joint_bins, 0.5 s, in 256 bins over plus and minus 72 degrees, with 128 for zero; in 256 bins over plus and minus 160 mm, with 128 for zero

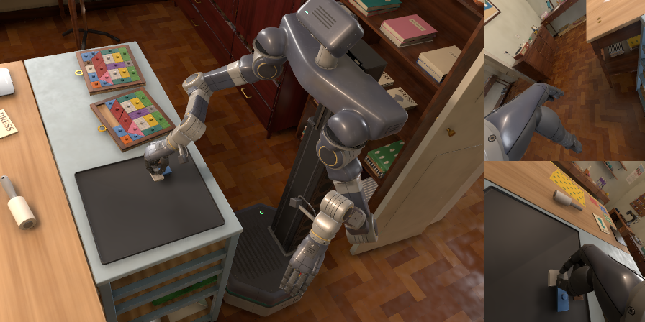R joints 34 51 -80 100 16 -95 74, 514 -129 73, 0 0 -100, 93 -37 0, 2, tips 15 33 125, 16 57 126, 7 43 68, -10 40 61, -21 40 55. L joints 107 38 -61 132 39 -104 16, 310 421 170, 0 0 -100, -87 -50 0, 96, tips 15 12 123, 21 -106 124, 4 -106 125, -13 -107 122, -28 -104 102. Torso joints 617. Base. Camera 848 786 1296, -39 -52 -75, -88 46 14

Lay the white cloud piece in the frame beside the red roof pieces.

164 132 127 127 142 150 97 1 128 128 128 128 128 128 128 128 126 128 128 127 127 129 126 128 128 128 128 128 128 128 255 128 128 128 128 128 128 128 128 128 128 128 128 128 128 128 128 128 128 128
